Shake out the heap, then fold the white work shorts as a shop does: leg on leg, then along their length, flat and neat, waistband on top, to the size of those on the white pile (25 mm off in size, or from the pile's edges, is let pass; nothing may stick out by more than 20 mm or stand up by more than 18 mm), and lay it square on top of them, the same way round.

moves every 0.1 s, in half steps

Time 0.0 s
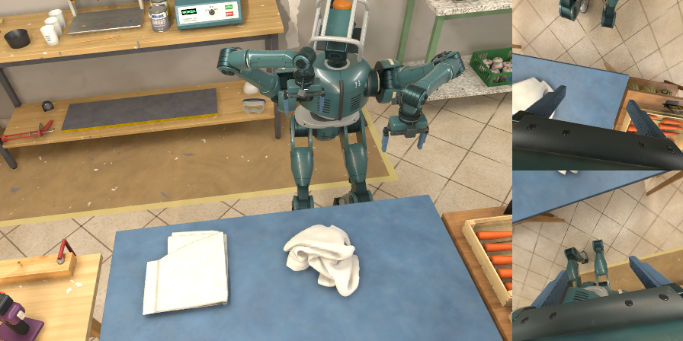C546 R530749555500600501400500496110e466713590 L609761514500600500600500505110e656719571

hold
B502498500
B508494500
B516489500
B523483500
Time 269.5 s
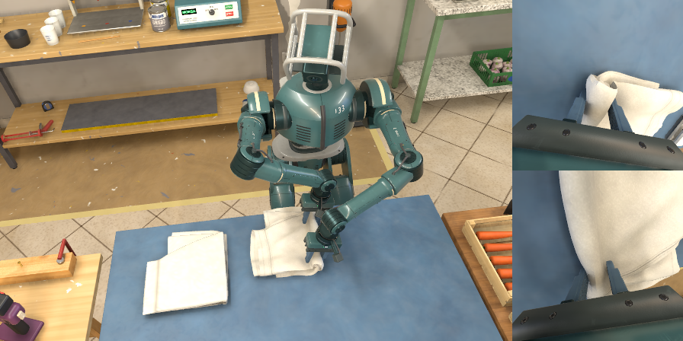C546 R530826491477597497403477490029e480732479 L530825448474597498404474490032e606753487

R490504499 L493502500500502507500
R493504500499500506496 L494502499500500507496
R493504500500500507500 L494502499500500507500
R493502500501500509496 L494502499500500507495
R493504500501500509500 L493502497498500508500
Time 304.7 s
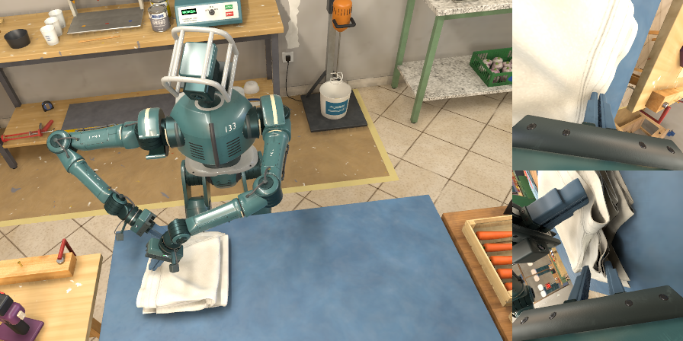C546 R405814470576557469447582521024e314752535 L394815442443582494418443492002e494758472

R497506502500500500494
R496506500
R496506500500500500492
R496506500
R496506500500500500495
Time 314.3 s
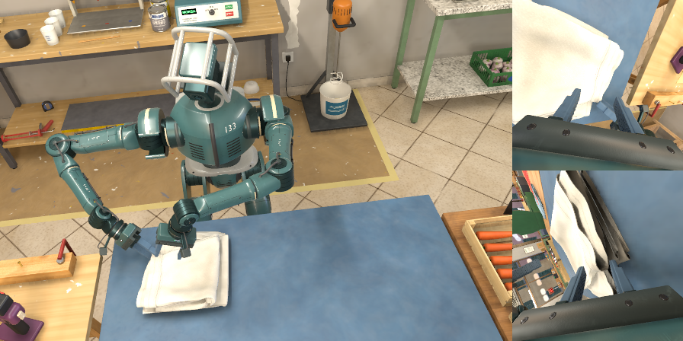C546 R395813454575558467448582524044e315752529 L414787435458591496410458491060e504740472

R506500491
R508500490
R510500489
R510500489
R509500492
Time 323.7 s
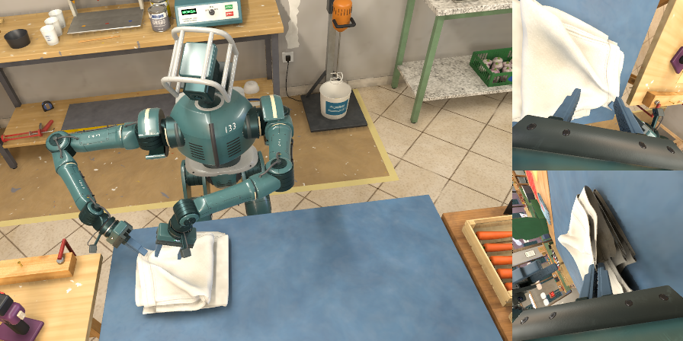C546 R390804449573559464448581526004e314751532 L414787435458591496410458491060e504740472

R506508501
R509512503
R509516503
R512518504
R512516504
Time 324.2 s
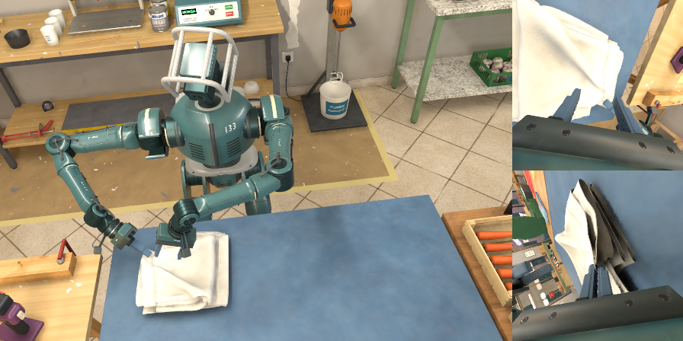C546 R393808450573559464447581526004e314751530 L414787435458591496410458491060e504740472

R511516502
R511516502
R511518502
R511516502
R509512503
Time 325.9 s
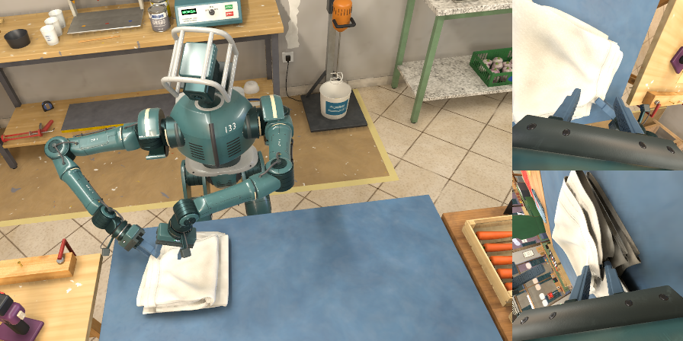C546 R398811450572559464447581526025e315752526 L414787435458591496410458491060e504740472

R487498509
R481500512
R477502512
R473502510
R473502506
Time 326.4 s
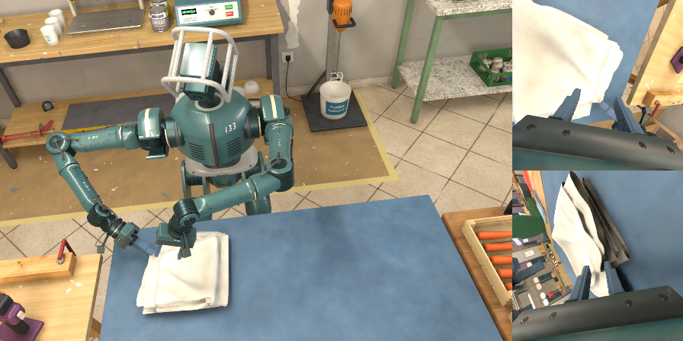C546 R393811453573558464448581526025e314752532 L414787435458591496410458491060e504740472

R472502501500498500504
R470502498
R466504496500500500503
R465504489
R467504486500500500504
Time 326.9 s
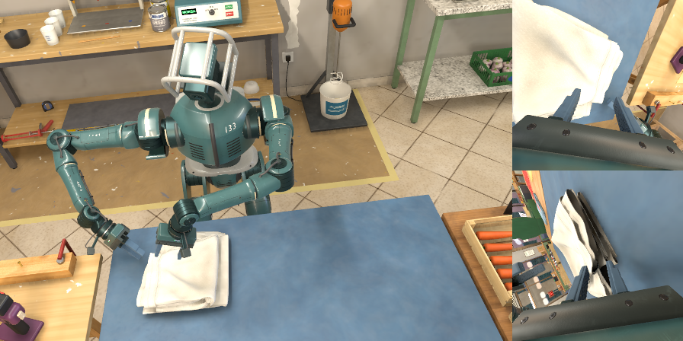C546 R385812453573558465447581526032e314751535 L414787435458591496410458491060e504740472

R475504480
R483504478501498502504
R489506476501496502500
R494506473501496502505
R498508468501494502500
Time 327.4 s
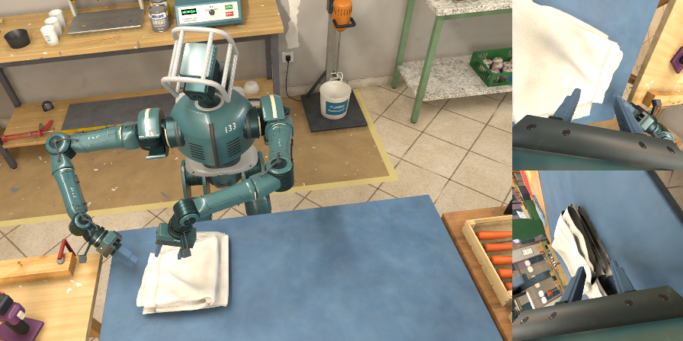C546 R380814446573559467446580525045e315752530 L414787435458591496410458491060e504740472

R500508462499494503503
R497508462500494504500
R498508463502494503500
R501506471501496502500
R501504480e507508481
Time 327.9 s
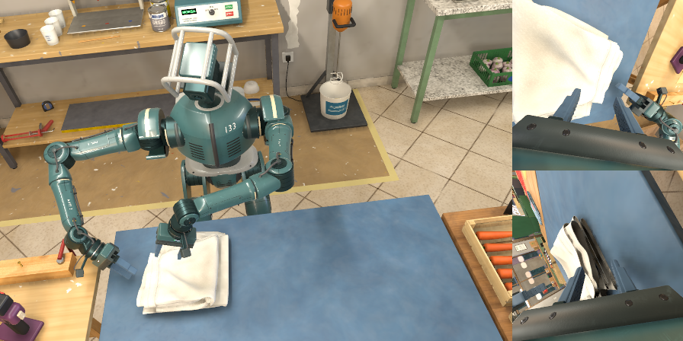C546 R379816437574561471443579522048e317752518 L414787435458591496410458491060e504740472

R500502488e505510492
hold
R500500500
hold
R500500500
R501500497
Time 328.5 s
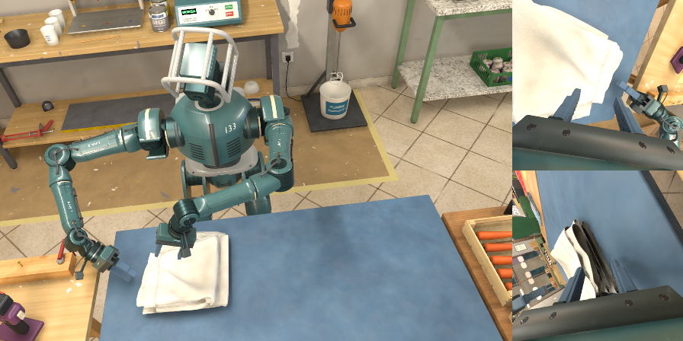C546 R380816435574561471443579522048e317753517 L414787435458591496410458491060e504740472

R501500494500500500504
R502500492
R503500491
R505500490
R505500490
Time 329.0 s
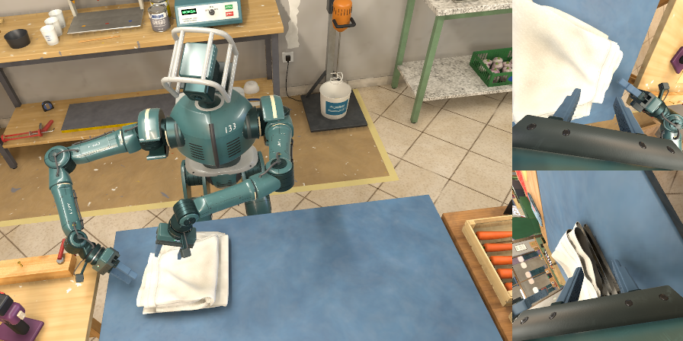C546 R380816433574561471443579522052e318753515 L414787435458591496410458491060e504740472

R505500490
R505500490500500500503
R505500490
R505498490
R503498491
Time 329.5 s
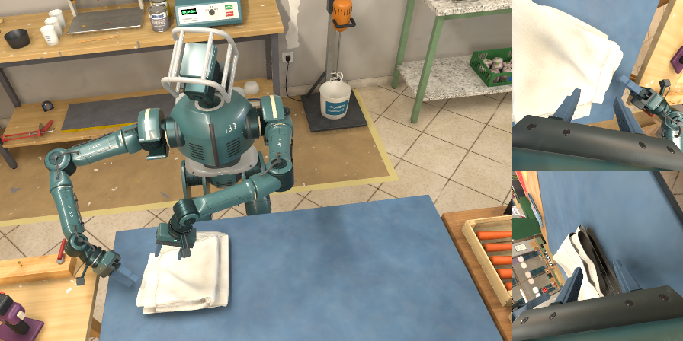C546 R382816430574561471443579522055e319754512 L414787435458591496410458491060e504740472

R503500491
R505500490
R507500488500502500503
R506498491
R506498491
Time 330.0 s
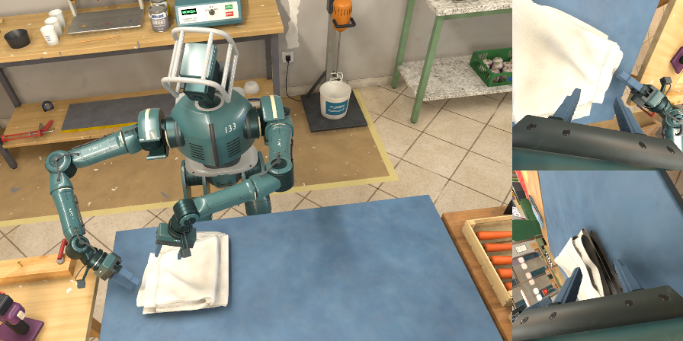C546 R383816427573561471443579523058e320754510 L414787435458591496410458491060e504740472

R505500490
R505500490
R505500490
R506500491
R507500493
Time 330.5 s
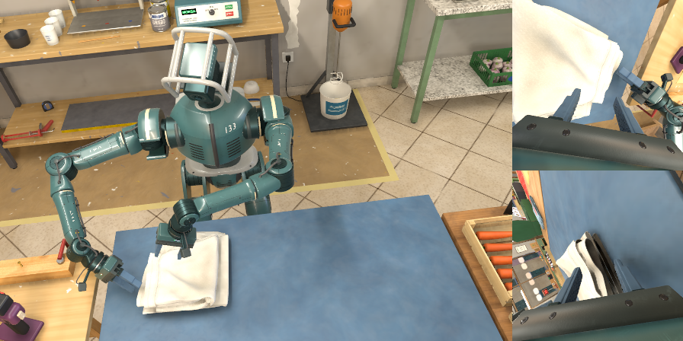C546 R385816425573561471443579523058e321754507 L414787435458591496410458491060e504740472

R508500490
R508498490
R509500492
R507500493
R507500493
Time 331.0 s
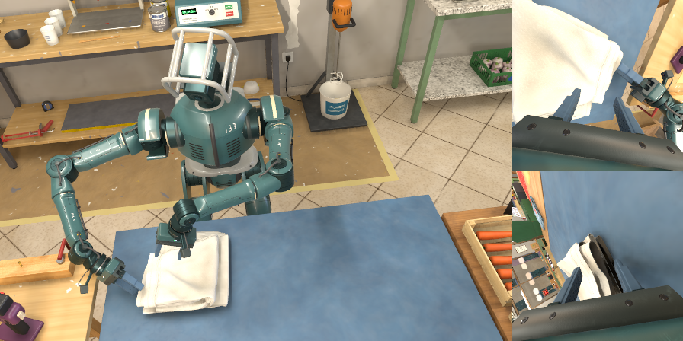C546 R387816422573561471443579523058e322755505 L414787435458591496410458491060e504740472

R509498492
R510498494
R508500495
R508500495
R510500494
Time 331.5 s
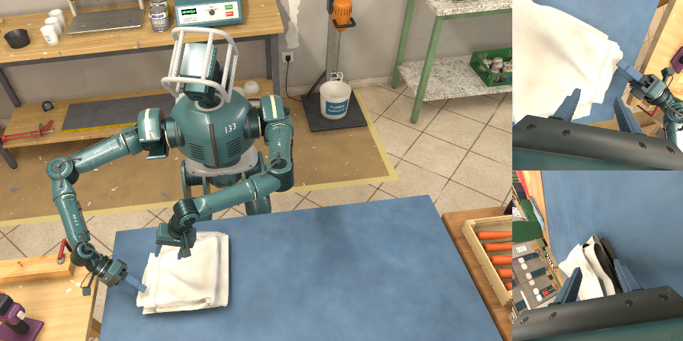C546 R390815420573561471443579523058e323755503 L414787435458591496410458491060e504740472

R511500495
R511498495
R511498495
R509498496
R509496499
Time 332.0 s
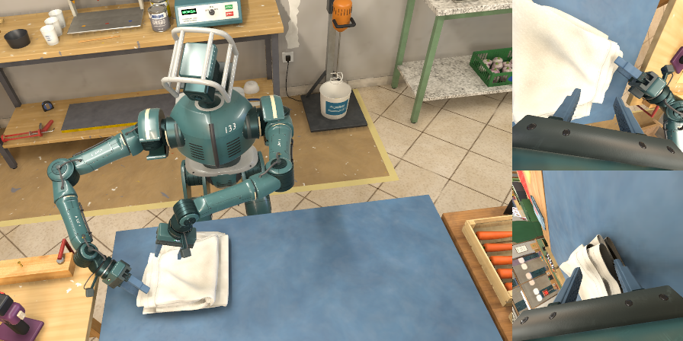C546 R393815419573561471443579523058e324755501 L414787435458591496410458491060e504740472

R507492500
R506490501
R506490501
R504490500
R503490501
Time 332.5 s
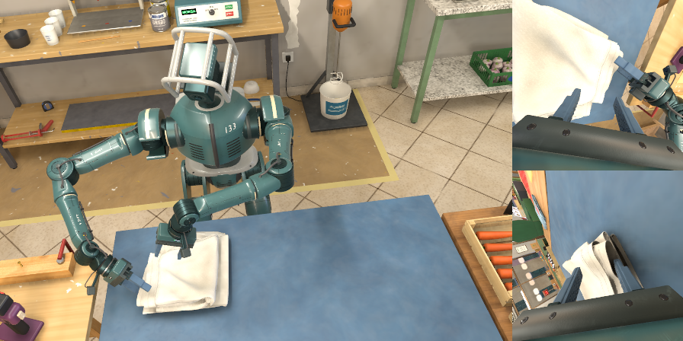C546 R394812419573561471443579522058e324754501 L414787435458591496410458491060e504740472

R504490502
R502490503
R503490505
R503490505
R503490505
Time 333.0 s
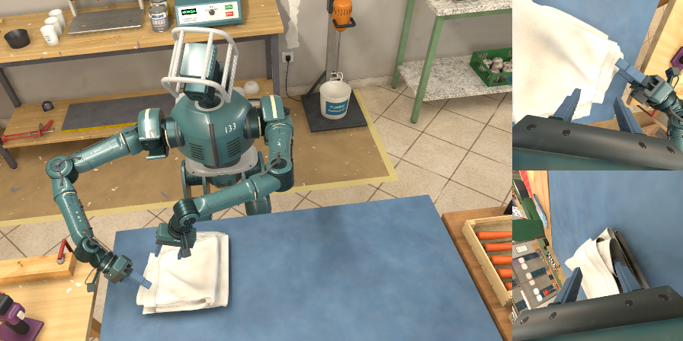C546 R395810420573561471443579523058e324753502 L414787435458591496410458491060e504740472

R503492508
R504494509
R504496509
R504496509
R504498509
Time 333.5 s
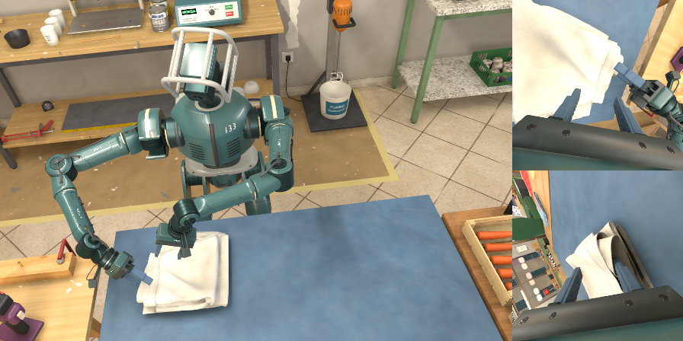C546 R396808423573561471443579522058e323752503 L414787435458591496410458491060e504740472

R504500509
R505500511
R505500511
R504500509
R504500509
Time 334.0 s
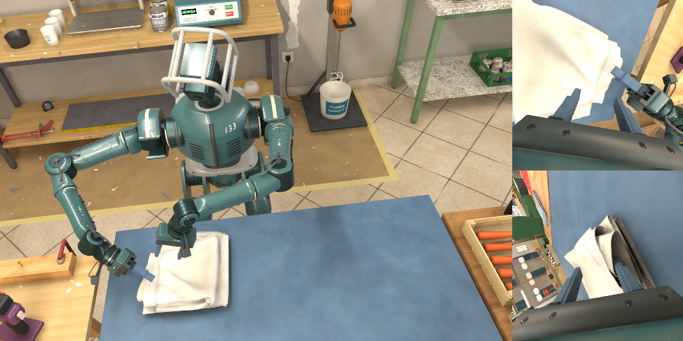C546 R397808425573561471443579522058e322752505 L414787435458591496410458491060e504740472

R505502511
R503502512
R503502512
R504502509
R504502509
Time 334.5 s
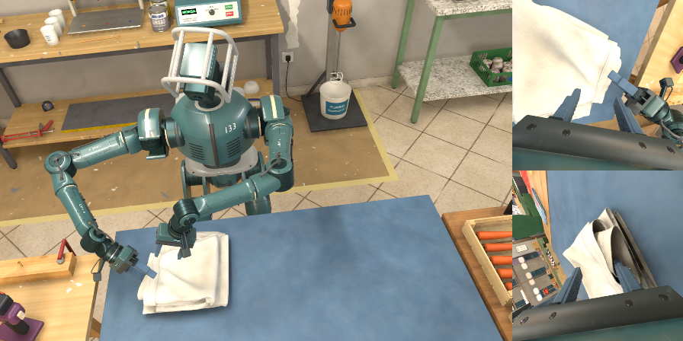C546 R398809429573561471443579522058e321752507 L414787435458591496410458491060e504740472

R505502511
R505502511
R505502511
R503502512
R503502512
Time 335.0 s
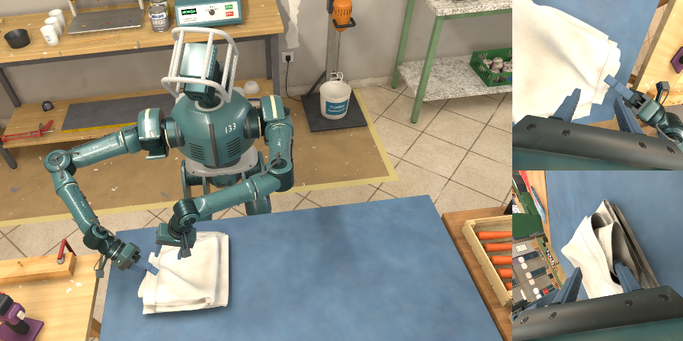C546 R399809432573561471443579522058e320752509 L414787435458591496410458491060e504740472

R504504509
R504504509
R505502511
R505504511
R505504511
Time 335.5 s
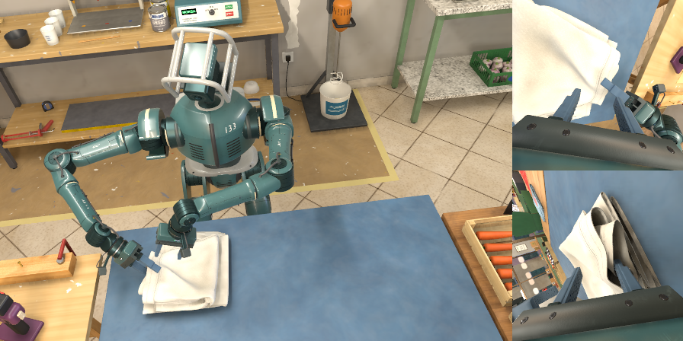C546 R400810434573561471443579522058e320752510 L414787435458591496410458491060e504740472

R503504512501500502500
R503504508
R502504506500500500503
R503502505500500500503
R499500498
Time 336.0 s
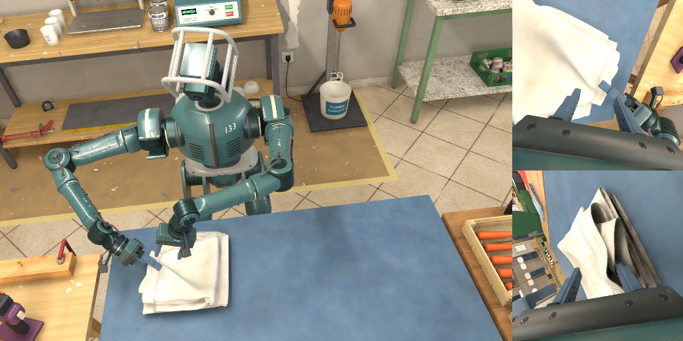C546 R401810436573562470442579522061e319752511 L414787435458591496410458491060e504740472

hold
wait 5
R499502498
R496502498
R491502497
R488502496
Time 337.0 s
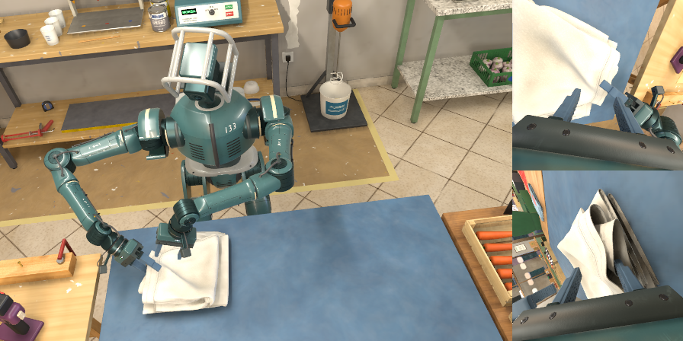C546 R400810435573562471442579523061e319752511 L414787435458591496410458491060e504740472

R487502494
R485500495502502499500
R486500497
R486500497
R485500495
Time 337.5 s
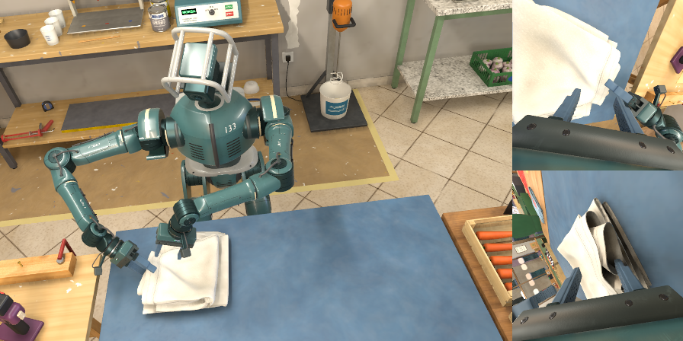C546 R396810434573562471443579524061e319753512 L414787435458591496410458491060e504740472

R484500494
R485500495
R485500495
R484502494
R482504495
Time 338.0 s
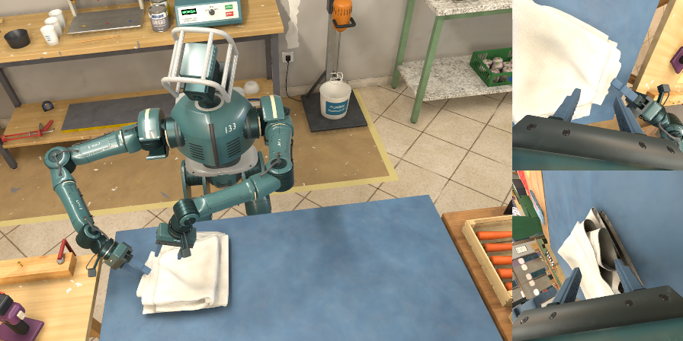C546 R392810433573562470443579524061e318753513 L414787435458591496410458491060e504740472

R482504495
R482502497
R481502500
R479504501
R479504501
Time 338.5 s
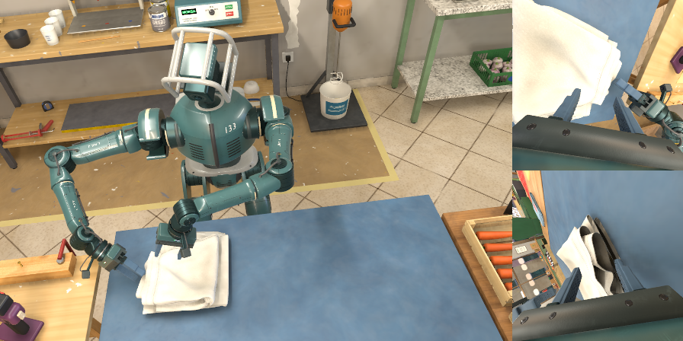C546 R386811432573562470443579524061e318753515 L414787435458591496410458491060e504740472

R482502505
R483502506
R486502504
R492502503
hold
